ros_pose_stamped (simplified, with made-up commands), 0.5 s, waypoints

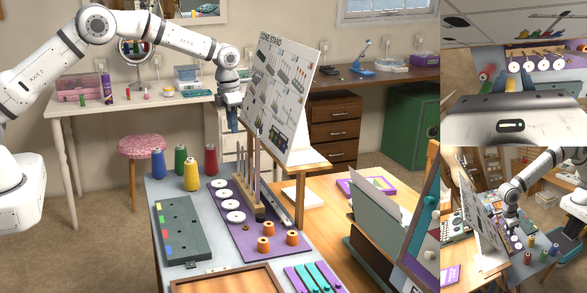R 753 28 213, 7 -1 -100, -5 -100 0, 31. Camera 355 -1150 671, 27 88 -39, 95 -30 -3
pose: {position: {x: 0.7527, y: 0.0277, z: 0.2125}, orientation: {x: 0.999, y: -0.023, z: 0.037, w: 0.002}}
gripper: {position: 0.0307}

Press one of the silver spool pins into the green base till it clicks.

pose: {position: {x: 0.7677, y: 0.0397, z: 0.1916}, orientation: {x: 0.999, y: -0.026, z: 0.043, w: 0.001}}
